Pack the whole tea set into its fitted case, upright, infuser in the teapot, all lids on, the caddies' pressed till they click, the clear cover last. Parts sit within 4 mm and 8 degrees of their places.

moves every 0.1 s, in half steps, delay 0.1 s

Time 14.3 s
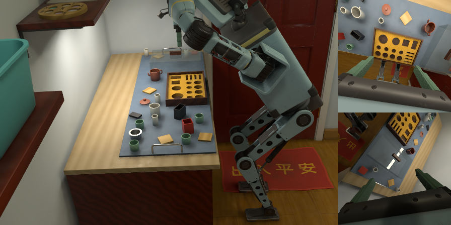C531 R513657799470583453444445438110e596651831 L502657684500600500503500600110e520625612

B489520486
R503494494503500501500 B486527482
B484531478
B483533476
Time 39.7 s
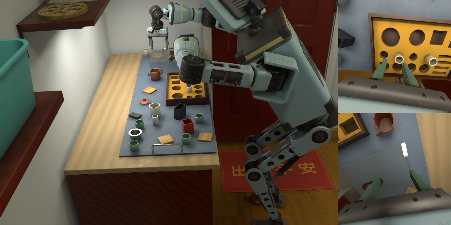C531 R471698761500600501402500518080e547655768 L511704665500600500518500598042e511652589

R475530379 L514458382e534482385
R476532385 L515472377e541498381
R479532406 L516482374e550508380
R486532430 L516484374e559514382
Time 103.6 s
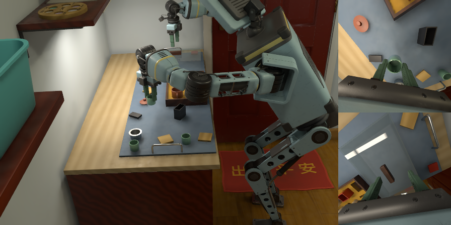C531 R495695775501600501535498594071e568655789 L464701622499600500571501430039e516660565

L577494599502510499500e488492539
L577490599502512499500e486488549
L576492597499512498500e488486555
L576492597499510498500
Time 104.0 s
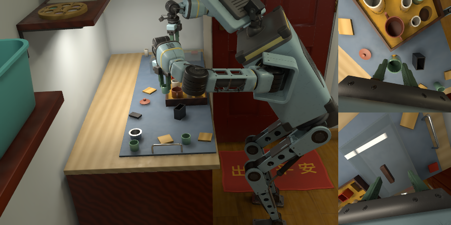C531 R495695775501600501535498594071e568655789 L483699646499600500565501424039e513657574

L576490597502510499500
L577490599502510499500
L577492599500510500500e496486583
L577492599500512500500e502480589
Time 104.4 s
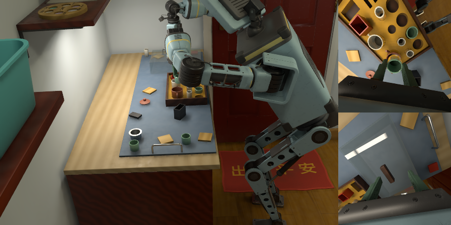C531 R495695775501600501535498594071e568655789 L498697665500600501559500420039e511655589

L576494597500512500500e506486588
L573502597502510499500e511490593
L566528589502508499500
L556554574500508500500
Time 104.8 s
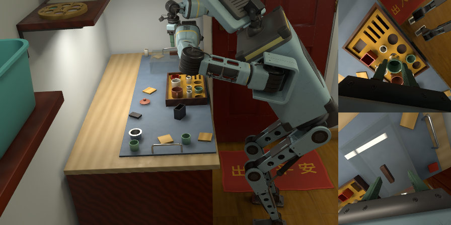C531 R495695775501600501535498594071e568655789 L516697689500600501552500415039e512652609

L535568547
L517564522
L506548506503502501500
L500528500
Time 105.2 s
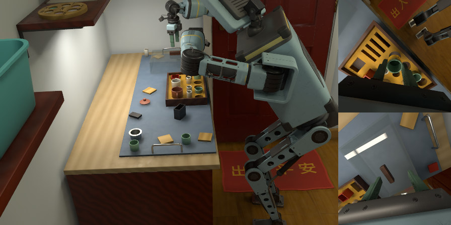C531 R495695775501600501535498594071e568655789 L523710698500600500549500413039e513658620

L500512500500500500500
hold
hold
hold
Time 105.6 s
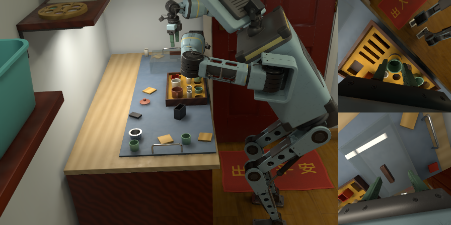C531 R495695775501600501535498594071e568655789 L523713698500600501549501413039e513660620

hold
L499502498
L501506497
L501510497
L500512500
L500512500
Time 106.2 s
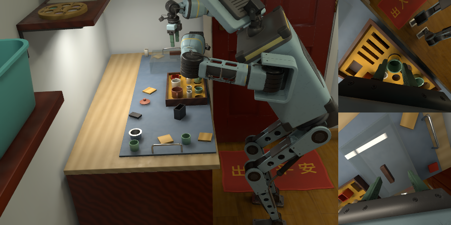C531 R495695775501600501535498594071e568655789 L523714697500600501549501413039e513661620

L500512500
L500512500
L500510500
L500510500
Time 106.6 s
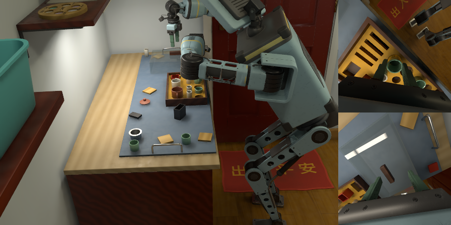C531 R495695775501600501535498594071e568655789 L523716697500600501549501413039e512662620

L500512500e500498500
L500512500
L500510500
L500508500
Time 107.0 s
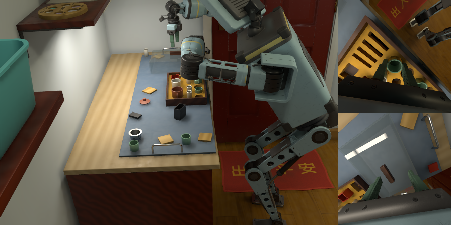C531 R495695775501600501535498594071e568655789 L523719697500600501549501413039e512663620

hold
hold
L500500500
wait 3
L500500500500500500515
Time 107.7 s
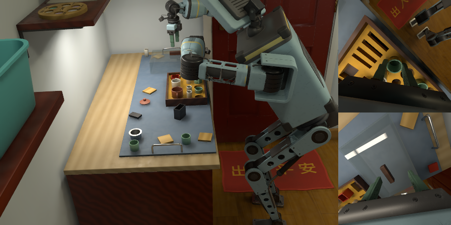C531 R495695775501600501535498594071e568655789 L523719697500600501549501413039e512663620

hold
hold
hold
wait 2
L499486498
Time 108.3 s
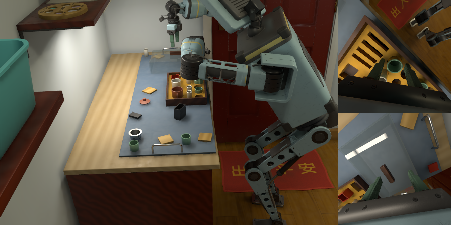C531 R495695775501600501535498594071e568655789 L523719697500600501549501413054e512663620

L499468494
L497448479
L495438459
L489446428500498500500
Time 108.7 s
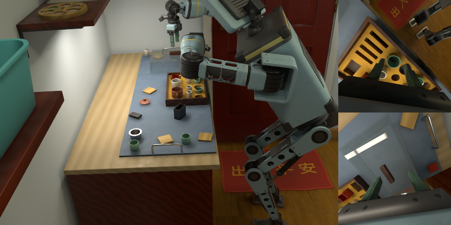C531 R495695775501600501535499594071e568655789 L523713695500600501549501413054e512660618

L484464399e490478400
L479484381498498501500e493486382
L479496377498498501500
L480502378499496498500
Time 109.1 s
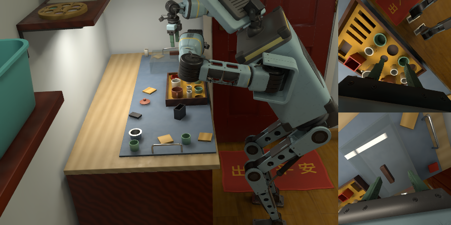C531 R495695775501600501535499594071e568655789 L520705679499600501550501413054e510655598

L481504380
L481504377499498498500e529508380
L481502377498498501500
L480502378
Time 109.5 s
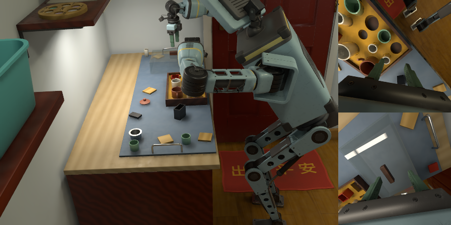C531 R495695775501600501535499594071e568655789 L515705649500600501552501415054e514658571

L481502380499498498500
L481502380499496498500e564516397
L480502378e573512401
L480502378500498500500e580514409
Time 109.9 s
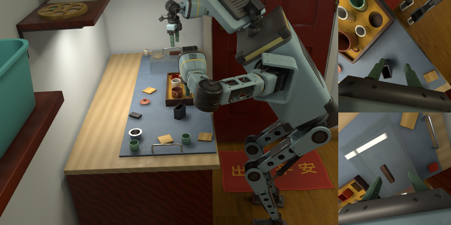C531 R495695775501600501535499594071e568655789 L510705623499600501554501416054e526662547

L481504380500498500500e581518420
L481502380e578516435
L479502381498496501500e578514442
L480506383
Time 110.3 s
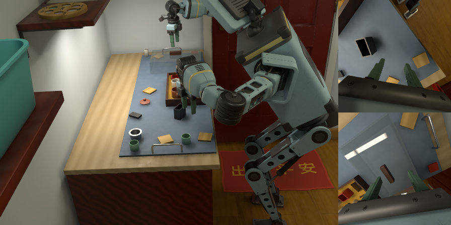C531 R495695775501600501535498594071e568655789 L506706596499600501555501416054e544665530

L482514386
L485524408500498500500
L489534435
L493532467
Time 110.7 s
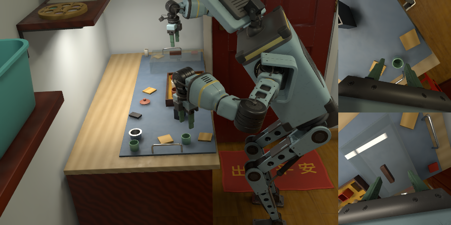C531 R495695775501600501535498594071e568655789 L502709573499600501557501418054e559669521

L496524489
L499512498
hold
hold
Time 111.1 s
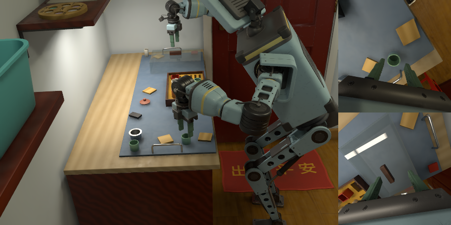C531 R495695775501600501535498594071e568655789 L501714568499600500557501418054e562670520

hold
hold
L499510503500500500508
L499520507
L499528507
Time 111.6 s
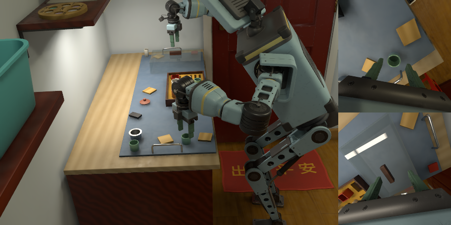C531 R495695775501600501535498594071e568655789 L501715569499600500557501418062e561670520

L499528503
L500524500
L500514500
L500506500
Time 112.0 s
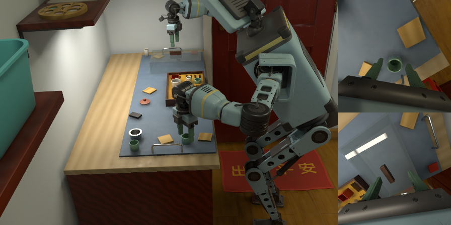C531 R495695775501600501535498594071e568655789 L501721569499600500557501418062e561671520

hold
hold
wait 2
L500500500499500498460
L500500500499500498460
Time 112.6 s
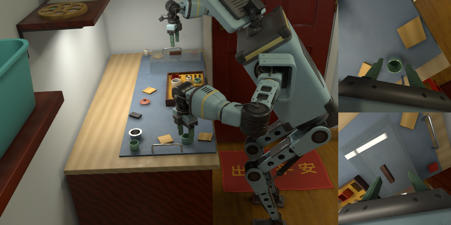C531 R495695775501600501535498594071e568655789 L501721569499600500557501418062e561671520

L500500500500500500460
L500500500500500500460
L500500500500500500490
L500500500500500500490
L500500500500500500490
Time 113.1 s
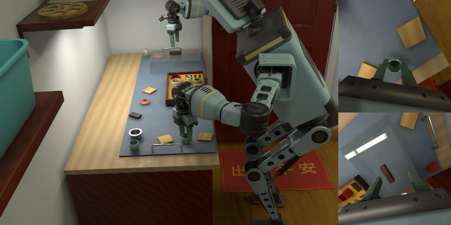C531 R495695775501600501535498594071e568655789 L501721569500600500557500418039e561671520

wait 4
L501486502
L500470504
L503450517
L506436536
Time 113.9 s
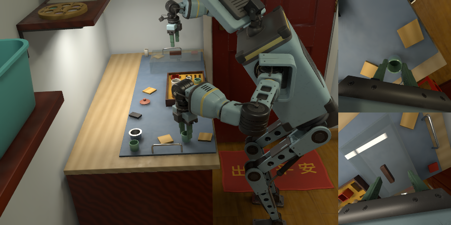C531 R495695775501600501535498594071e568655789 L501717570500600500557500418039e561671520

Re500502500 L511438569e457478522
L518452600
L521470619
L523486627500500500500
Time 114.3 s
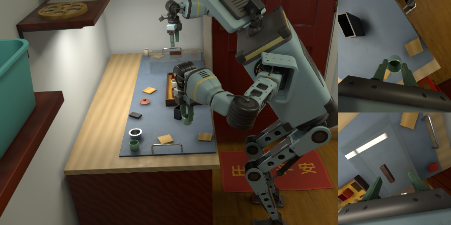C531 R495695775501600501535498594071e568655789 L504705587499600500557500418039e552667524

L523492627e420476566
L523492627
L523492627
L523492627
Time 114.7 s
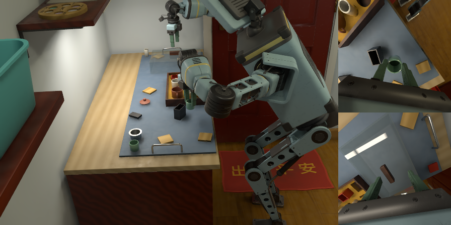C531 R495695775501600501535498594071e568655789 L509703614499600500557500418039e534662539

L523492627e432478603
L522492625e442470613
L522492625
L523492627
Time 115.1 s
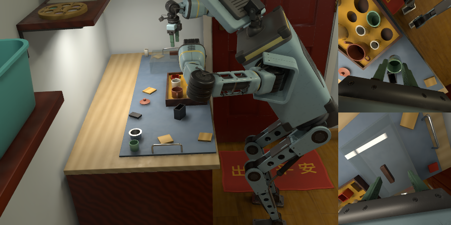C531 R495695775501600501535498594071e568655789 L515702642500600500557500418039e518657562

L523492627
L522496625e483480624
L520510622
L519528611
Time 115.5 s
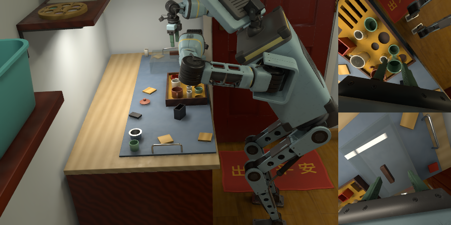C531 R495695775501600501535498594071e568655789 L520701669500600500557500418039e511653589

L514548577503500501500
L507558542
L502548515
L500528504
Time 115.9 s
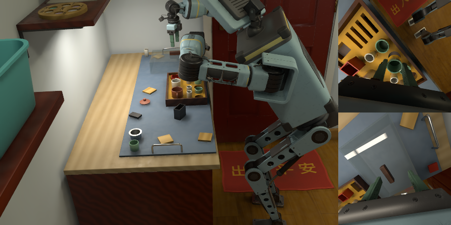C531 R495695775501600501535498594071e568655789 L523711684500600501557501418039e511657606

L500512500
L499504498
hold
hold
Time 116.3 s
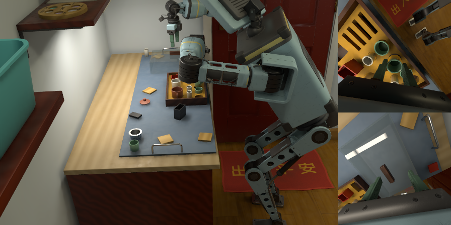C531 R495695775501600501535498594071e568655789 L523713684500600501557501418039e510660607

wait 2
L500502500
L500504500501500502500
L499508498
L499510498
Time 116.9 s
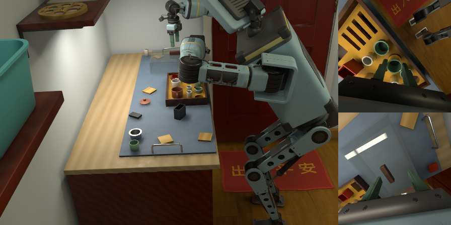C531 R495695775501600501535498594071e568655789 L523714684499600502557502418039e510660606

L500512500
L500512500e500500500
L500512500e500500500
L500510500e500500500
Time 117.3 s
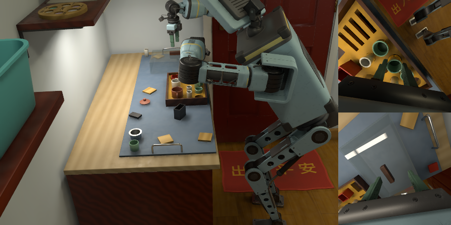C531 R495695775501600501535498594071e568655789 L522716684499600501557502418039e510661606

L500512500
L500510500
L500512500
L500510500
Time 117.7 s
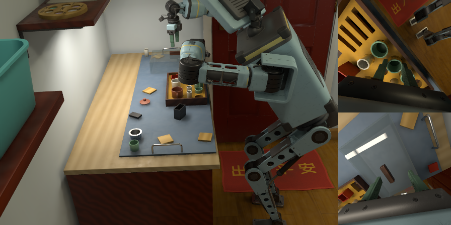C531 R495695775501600501535498594071e568655789 L522719684499600502557502418039e510661606

hold
hold
L500504500500500500510
L500504500500500500507
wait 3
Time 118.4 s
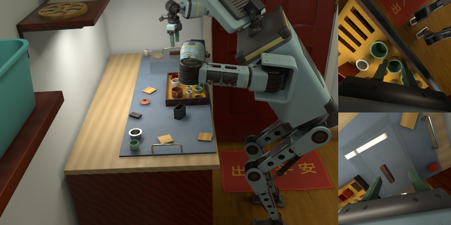C531 R495695775501600501535498594071e568655789 L522719684499600502557502418039e510662606

hold
hold
hold
L500490500
L500480500
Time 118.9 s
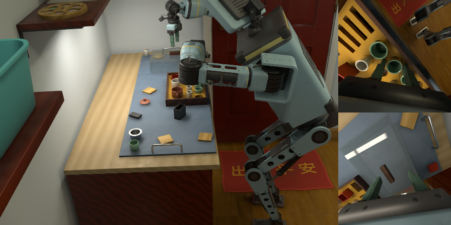C531 R495695775501600501535498594071e568655789 L522720684499600502557502418046e510662606

L500470500
L500470500
L500480500
hold
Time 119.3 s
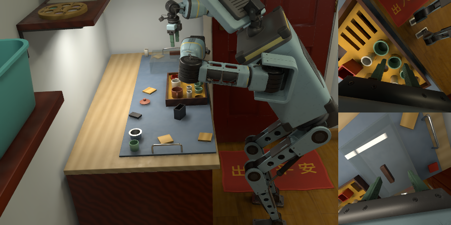C531 R495695775501600501535498594071e568655789 L523714684499600502557502418046e510660606

hold
hold
L500484496500498500532
L499468487500492500500
L501462461500476500500
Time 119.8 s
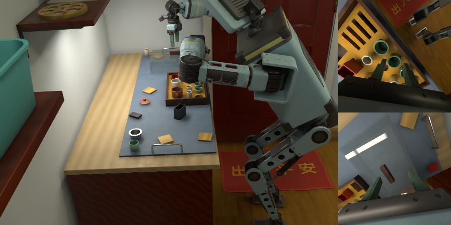C531 R495695775501600501535498594071e568655789 L522712683499600501557502418046e510659606

L500468431500458500500e502474435
L499484404500442500500e505478407
L501500387499432498500
L500512383499428498500
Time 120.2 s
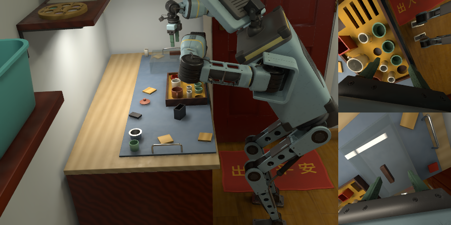C531 R495695775501600501535499594071e568655789 L522706670498600501578502438078e511654592

L499514381499426498500
L501514380499426498500e538504380
L502514382499426498500
L500514383499428498500
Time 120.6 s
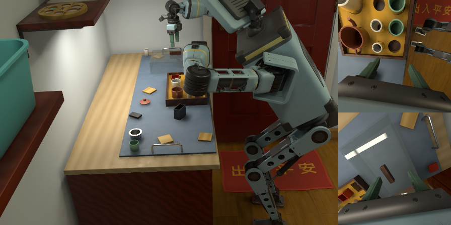C531 R495695775501600501535499594071e568655789 L522709644499600501599502487078e517655566

L499514381499428498500
L500514383499428498500
L500516383500428500500
L500516383500426500500
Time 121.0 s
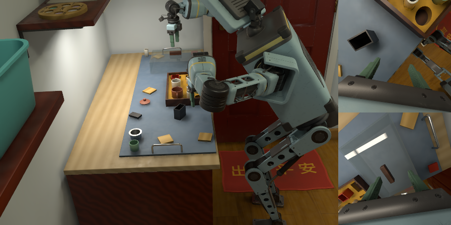C531 R495695775501600501535499594071e568655789 L522712619499600501591500541078e531660541

L500514383499426498500
L500514383499428498500
L501516387499432498500
L500520406500442500500
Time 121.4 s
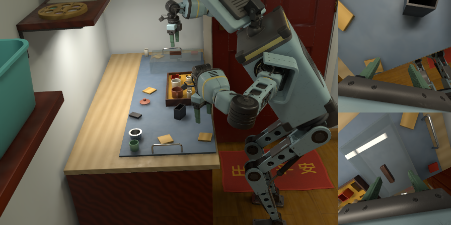C531 R495695775501600501535499594071e568655789 L522715593500600501556500583078e555667523

L498522428498454501500
L500520454498472501500
L499518478500488500500
L499510494500496500500
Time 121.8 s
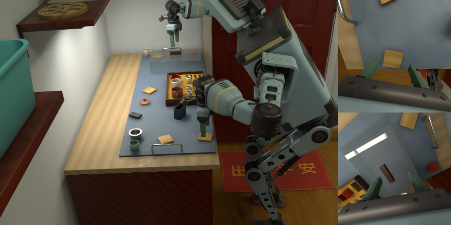C531 R495695775501600501535499594071e568655789 L522719577499600500526500597078e571671516

L499504498
L500500500
hold
hold
L498508501
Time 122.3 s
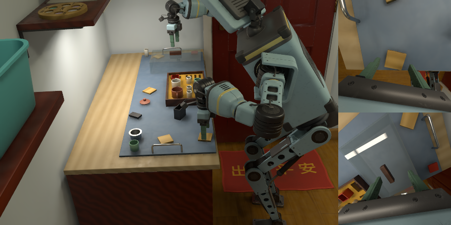C531 R495695775501600501535498594071e568655789 L522721576499600500523500597078e572671516

L498518501497502499500
L498524501
L498526501
L500520500
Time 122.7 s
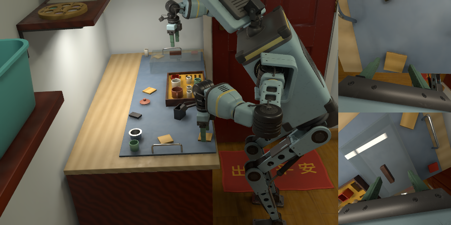C531 R495695775501600501535498594071e568655789 L522725576500600499524501597078e571671516

L500512500
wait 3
L500500500
hold
hold
L500500500500500500460
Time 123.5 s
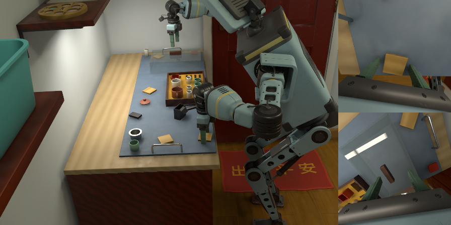C531 R495695775501600501535498594071e568655789 L521727576500600499524501597078e571672516

L500500500500500500460
L500500500500500500460
L500500500500500500460
L500500500500500500490
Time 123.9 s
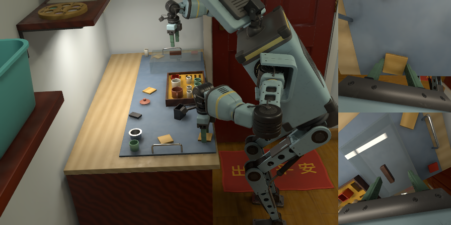C531 R495695775501600501535498594071e568655789 L521727576500600499524501597056e571672516

L500500500500500500490
L500500500500500500490
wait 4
R507496484495500503460 L499486503
R514490464489502504460 L499472507500498500500
R525484438481502506460 L499454523500492496500
R532482418474502510500 L500442546499484489500
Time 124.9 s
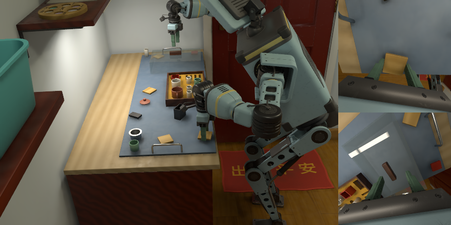C531 R496694771499600497535503593052e570655790 L521724577499600499523501597055e571671517

R538480405468504513500e520506514 L497444580497472483500e401466540
R543476398466504512500e540508521 L497454609497462479500e378452560
R545474392464504513500e540508521 L496462624500458475500
R544474390464504513500e536510519 L497472630503456473500
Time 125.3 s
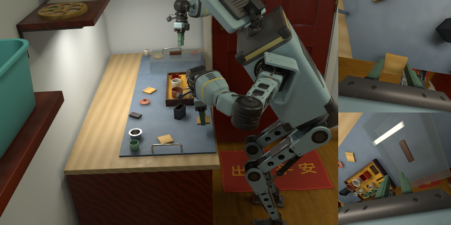C531 R504690751490597476536525590027e577657795 L521713593511599499504501600055e551665525

R544474390464504513500e529514516 L497474633504456475500
R544474390464504513500e528510514 L495474634507456475500
R541476390465504515500 L494474636510456476500
R538480392467504514500 L494474636512456477500
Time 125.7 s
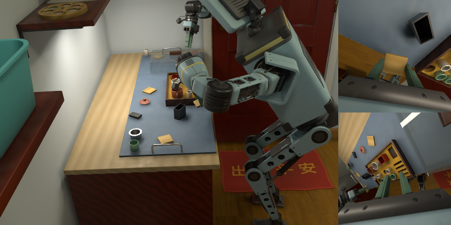C531 R513684728479586453535551578027e583659798 L521706621529596507472501596055e530657543

R526494403472502511500 L493474635513454479500
R515506420478502510500 L490472637516454480500e460494575
R505512447 L488474638518456479500e467492571
R498512471494500501500 L488472638519456480500
